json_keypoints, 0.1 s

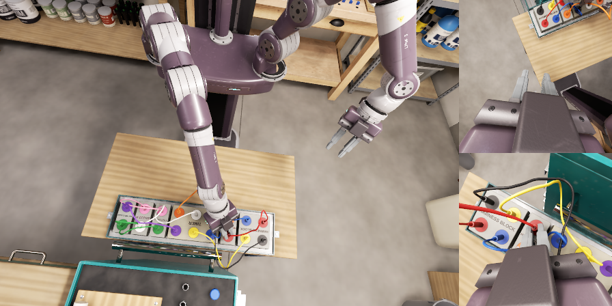R 624 100 68, 41 32 -85, 61 -79 0, 11. L 382 385 297, 37 -24 -90, -56 -83 -1, 30. Base. Camera 706 28 873, -42 6 -90, -8 99 11
{"right": {"points": [574.5, 62.2, 169.9, 614.7, 112.4, 67.5, 633.6, 87.9, 67.6]}, "left": {"points": [337.3, 414.5, 404.8, 368.0, 364.7, 297.1, 395.8, 406.3, 297.4]}, "base": [0.0, 0.0, 0.000]}

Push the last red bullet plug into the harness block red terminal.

{"right": {"points": [574.3, 61.9, 161.3, 617.6, 107.5, 58.5, 629.8, 91.6, 58.6]}, "left": {"points": [337.6, 414.3, 404.9, 368.2, 364.5, 297.1, 396.0, 406.1, 297.4]}, "base": [0.1, -0.1, 0.000]}
